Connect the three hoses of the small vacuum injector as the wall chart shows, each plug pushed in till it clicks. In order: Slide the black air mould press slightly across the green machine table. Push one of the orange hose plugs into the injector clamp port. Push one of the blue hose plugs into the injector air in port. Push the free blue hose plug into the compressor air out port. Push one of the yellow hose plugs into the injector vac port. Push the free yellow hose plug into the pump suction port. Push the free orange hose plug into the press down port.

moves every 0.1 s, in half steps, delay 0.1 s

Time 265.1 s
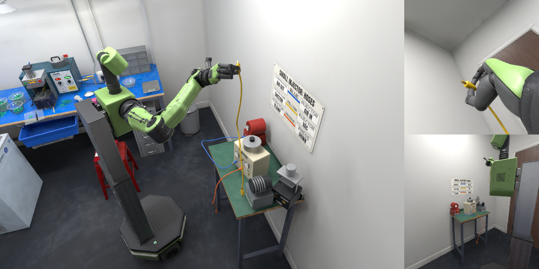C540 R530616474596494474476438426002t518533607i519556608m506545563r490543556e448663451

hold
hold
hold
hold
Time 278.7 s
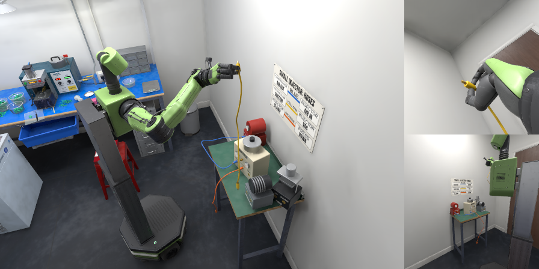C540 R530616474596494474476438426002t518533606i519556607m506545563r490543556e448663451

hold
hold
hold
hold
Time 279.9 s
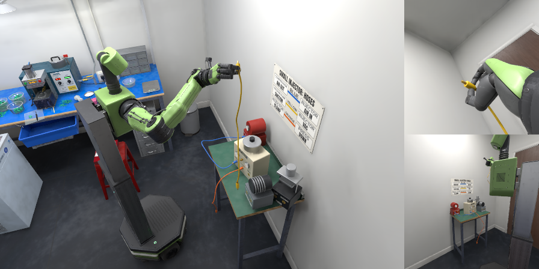C540 R530616474596494474476438426002t518533606i519556607m506545563r490543556e448663451

hold
hold
hold
hold
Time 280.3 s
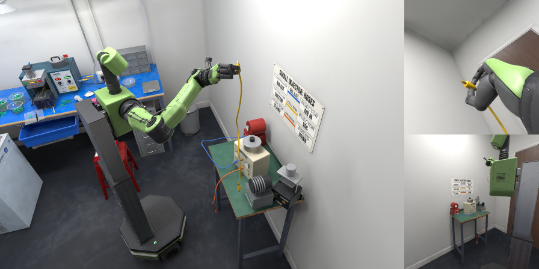C540 R530616474596494474476438426002t518533606i519556607m506545563r490543556e448663451

hold
hold
hold
hold
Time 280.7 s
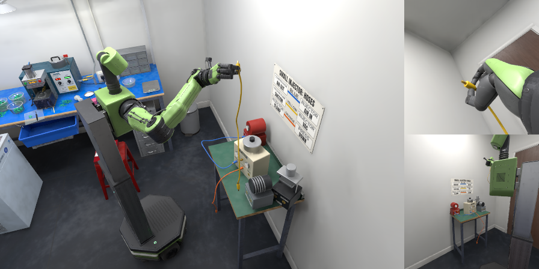C540 R530616474596494474476438426002t518533606i519556607m506545563r490543556e448663451

hold
hold
hold
hold
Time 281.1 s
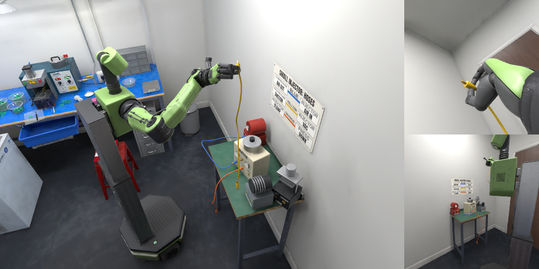C540 R530616474596494474476438426002t518533606i519556607m506545563r490543556e448663451

hold
hold
hold
hold
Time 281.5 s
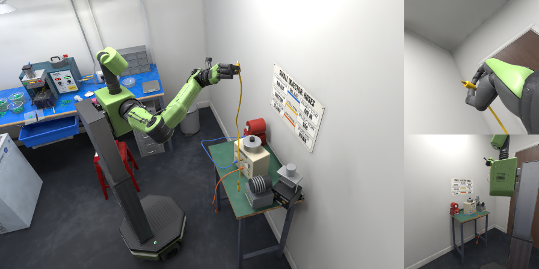C540 R530616474596494474476438426002t518533606i519556607m506545563r490543556e448663451

hold
hold
hold
hold
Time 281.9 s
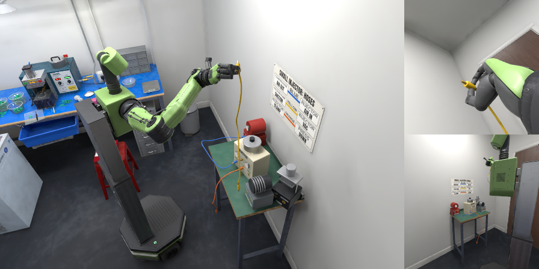C540 R530616474596494474476438426002t518533606i519556607m506545563r490543556e448663451

hold
hold
hold
R500502502
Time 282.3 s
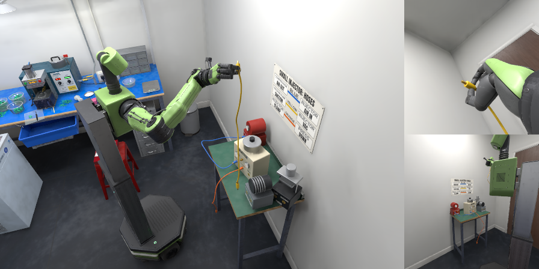C540 R530616474596494474476438426002t518533606i519556607m506545563r490543556e448663451

R503506503500498502500
R503510505499498504500
R508518509499496504500
R511526514499496506500
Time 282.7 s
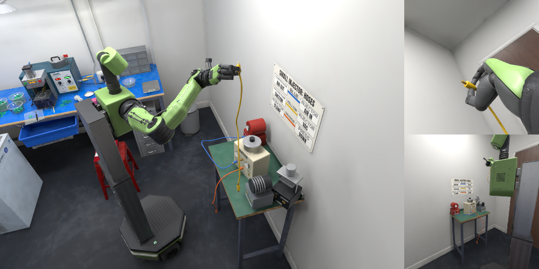C540 R531618475597496475478437426002t518533606i519556607m506545563r490543556e449664451

R514536519498494511500
R518544525499492513500
R519554531499488515500
R520562539497486517500
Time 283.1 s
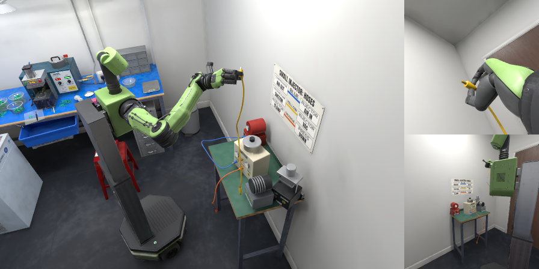C540 R534627479598503480487435425002t518533606i519556607m506545563r490543556e452669451

R520566545497484517500
R519570551498484519500
R514572556496482519500
R511570561495480517500
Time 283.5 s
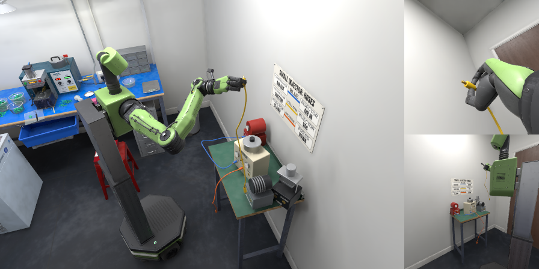C540 R538642490598516491504433426002t518533606i519556607m506545563r490543556e457680453

R507566562497480515500
R503562561497480515500
R500558557497482515500
R499558555497482513500
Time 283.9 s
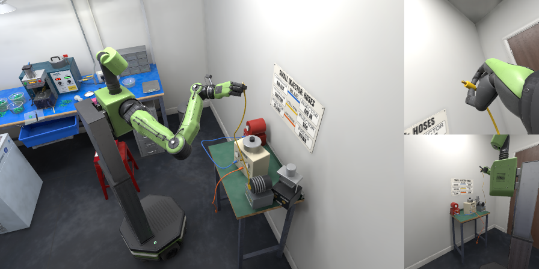C540 R540656503596527505522433429002t518533606i519556607m506545563r490543556e463693456

R501564551497486515500
R501570545497488517500
R502576536497490517500
R502580528497494517500
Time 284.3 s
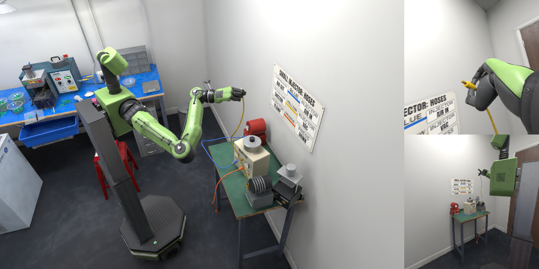C540 R540671513592538513537435434002t518533606i519556607m506545563r490543556e467705461

R502582520498496519500
R501582514498498519500
R501582506498502519500
R500580500498504519500
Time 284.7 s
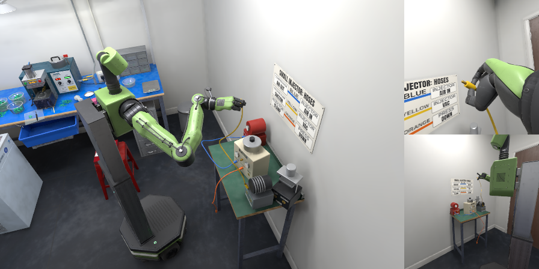C540 R540689517586549514546439436002t518533606i519556607m506545563r490543556e466711462

R498574498497504517500
R495566497499502515500
R495556497499502513500
R495544497498502511500
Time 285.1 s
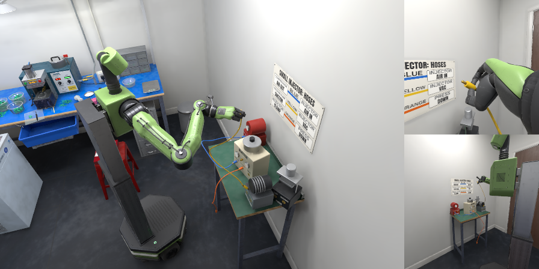C540 R539705516580559511551444435002t518533606i519556607m506545563r490543556e464714461

R495532497498502509500
R498520498
R498508500
Rt503522488i505478482
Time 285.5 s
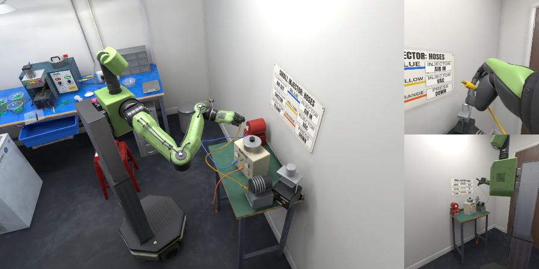C540 R538711516577563510553445435002t518533606i519556607m506545563r490543556e463716460

hold
hold
R500500500
hold
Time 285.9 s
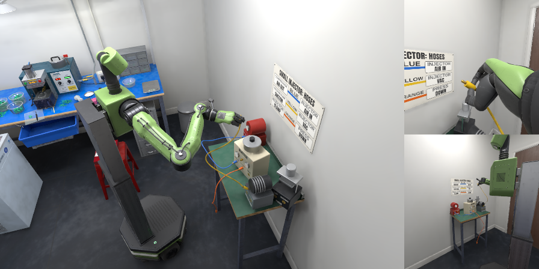C540 R538711516577563510553445435002t518533606i519556607m506545563r490543556e463716460

hold
hold
hold
hold
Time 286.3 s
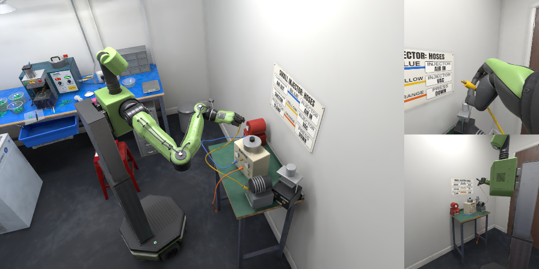C540 R538711516577563510553445435002t518533606i519556607m506545563r490543556e463716460

hold
hold
hold
hold
R498524498497502507500
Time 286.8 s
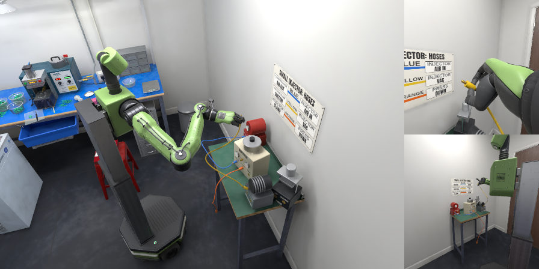C540 R538711516577563510553445435002t518533606i519556607m506545563r490543556e463716460

R495552497495502515500
R493576495492502522500
R491590496493502526500
R489598496494504528500
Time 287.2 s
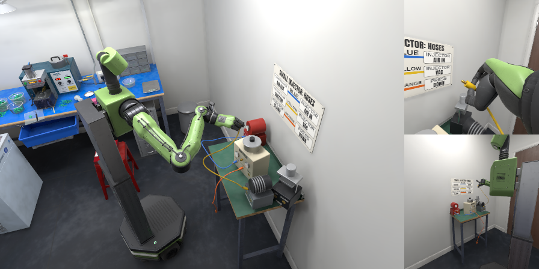C540 R537721515571570507557448436002t518533606i519556607m506545563r490543556e461721461

R489598496496504528500
R489600496496502528500
R491600496498502527500
R491600496499502525500
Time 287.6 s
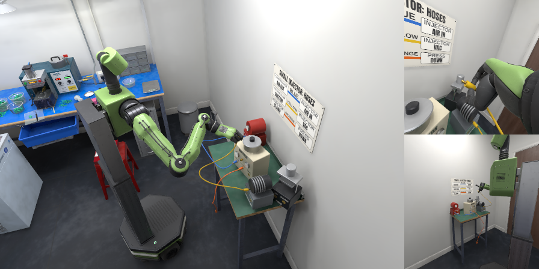C540 R534743513555583502565458437002t518533606i519556607m506545563r490543556e457733465

R493600495501502524500
R495600495503502522500
R495600497503502522500
R498600500505502522500
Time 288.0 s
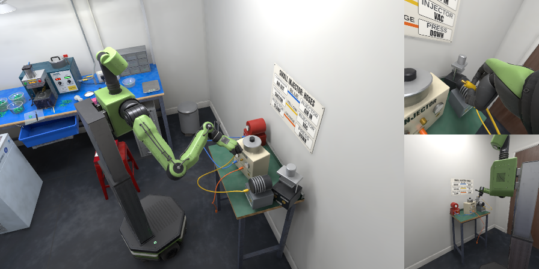C540 R532765512540592502570471435002t518533606i519556607m506545563r490543556e452743469

R502598502506502519500
R507600503508500517500
R509600502507498515500
R509600502507496513500
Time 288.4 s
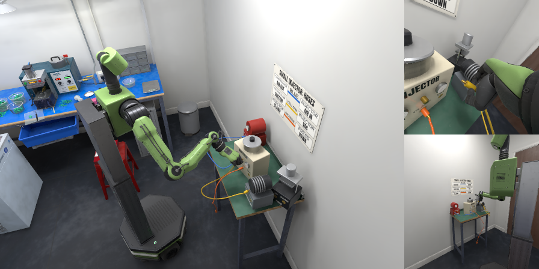C540 R532787512526596505573484434002t518533606i519556607m506545563r490543556e447753475

R507600503508496510500
R507598503508498510500
R509596502508498509500
R511588506508496507500
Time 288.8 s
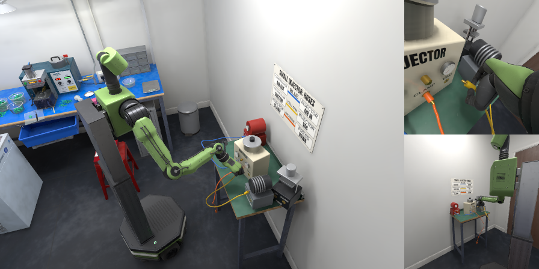C540 R534809513517598511576495435002t519533606i519556607m506545563r490543556e444759482

R513578505507498505500
R513568505507500505500
R509560504507502505500
R504548501507504503500
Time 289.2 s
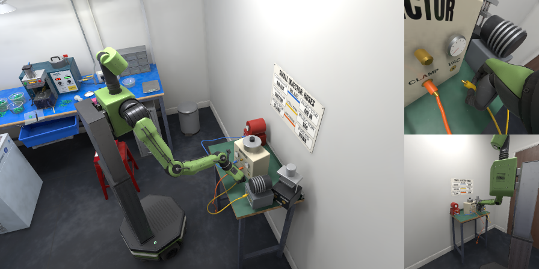C540 R536826515511598517577502436002t519533606i519556607m506545563r490543556e445763491

R504538499506504501500
R504524499512502491500
R500516498519502482500
R497510497524502477500
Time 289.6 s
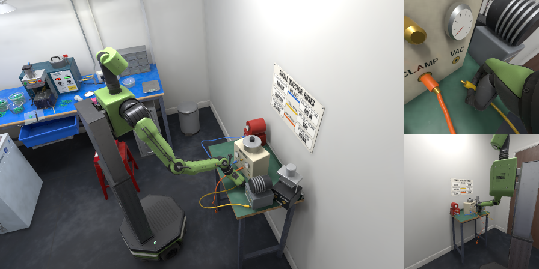C540 R538835515513596523575506434002t519533606i519556607m506545563r490543556e446764495

R498506498526502478500
R498502498524502481500t501523488
R500502498521502485500
R500502498514502491500
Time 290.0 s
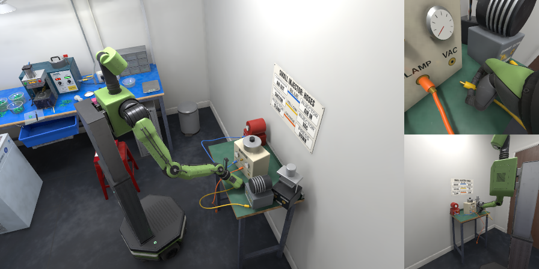C540 R538836516527588539575506434002t518533607i519556607m506545563r490543556e441765490

hold
hold
hold
hold
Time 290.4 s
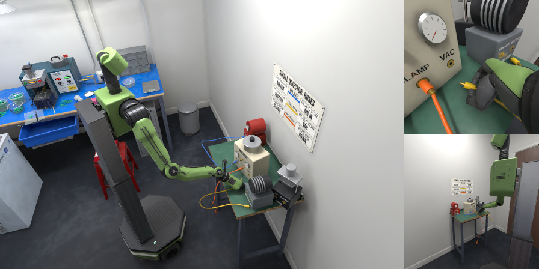C540 R538836516531584544575507434002t517533607i519556607m506545563r490543556e440764488

hold
hold
hold
Rt502523486
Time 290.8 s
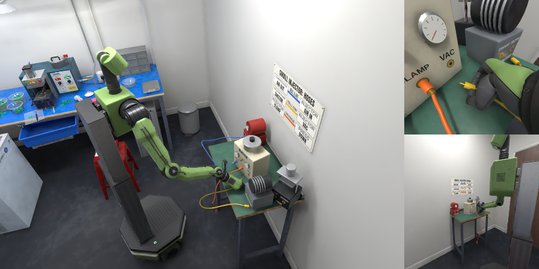C540 R538836516531584544575507434002t517533607i519556607m506545563r490543556e440764488

hold
hold
hold
hold
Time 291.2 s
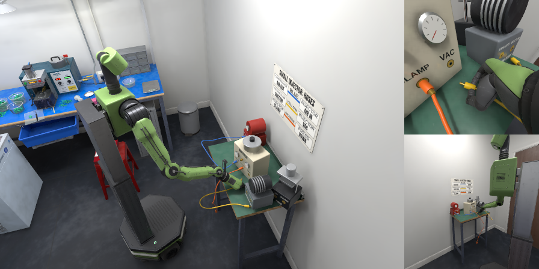C540 R538836516531584544575507434002t517533607i519556607m506545563r490543556e440764488

hold
hold
hold
hold
